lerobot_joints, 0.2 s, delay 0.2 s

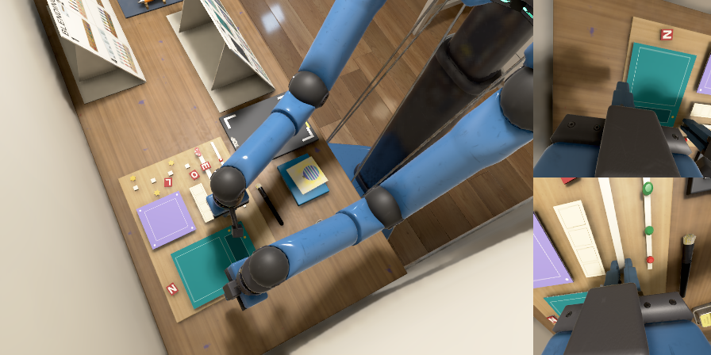R joints -27 35 65 -4 -101 116, 574 21 20, 0 -7 -100, -100 -1 0, 12. L joints 2 26 86 3 -92 -2, 657 229 72, 34 -4 -94, 0 -100 4, 0. Torso joints 663. Base. Camera 686 328 1022, -23 -32 -92, -89 45 6
{"right_j1.pos": -27.1, "right_j2.pos": 34.5, "right_j3.pos": 64.6, "right_j4.pos": -3.9, "right_j5.pos": -101.0, "right_j6.pos": 115.9, "right_grip.pos": 12, "left_j1.pos": 2.5, "left_j2.pos": 26.1, "left_j3.pos": 85.9, "left_j4.pos": 2.9, "left_j5.pos": -92.0, "left_j6.pos": -1.7, "left_grip.pos": 0, "t1.pos": 662.5, "forward.pos": 0.0, "left.pos": 0.0, "turn_left.pos": 0.0}

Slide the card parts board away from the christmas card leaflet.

{"right_j1.pos": -27.1, "right_j2.pos": 34.6, "right_j3.pos": 64.5, "right_j4.pos": -3.8, "right_j5.pos": -100.9, "right_j6.pos": 115.9, "right_grip.pos": 26, "left_j1.pos": 2.5, "left_j2.pos": 26.1, "left_j3.pos": 85.9, "left_j4.pos": 2.9, "left_j5.pos": -92.0, "left_j6.pos": -1.7, "left_grip.pos": 0, "t1.pos": 662.5, "forward.pos": -0.2, "left.pos": 0.2, "turn_left.pos": 0.0}
